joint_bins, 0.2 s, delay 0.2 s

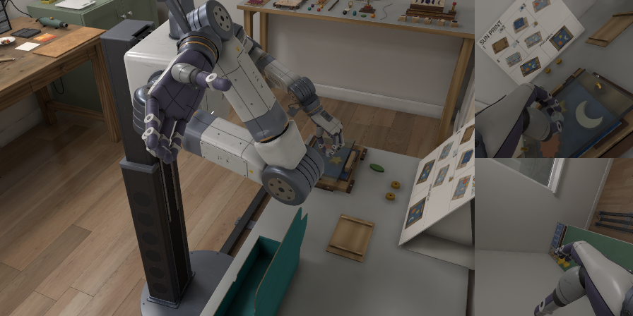R joints 79 13 14 131 108 107 -96, 301 -533 644, 66 -75 5, -62 -58 -53, 96, tips 15 -12 123, 21 106 124, 4 106 125, -13 107 122, -28 104 102. L joints -17 62 -13 130 27 -49 34, 405 280 56, 9 -3 -100, -96 27 -9, 14, tips 15 -33 124, 25 -61 126, 7 -62 125, -10 -43 56, -22 -42 51. Torso joints 719. Base. Camera 524 -985 940, -27 76 -59, 95 31 -3

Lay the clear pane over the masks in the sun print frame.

128 128 128 128 128 128 128 255 128 128 128 128 128 128 128 128 128 128 128 128 128 128 128 128 128 128 128 128 128 128 53 128 133 129 128 124 128 128 124 129 128 128 128 128 128 128 128 128 128 128
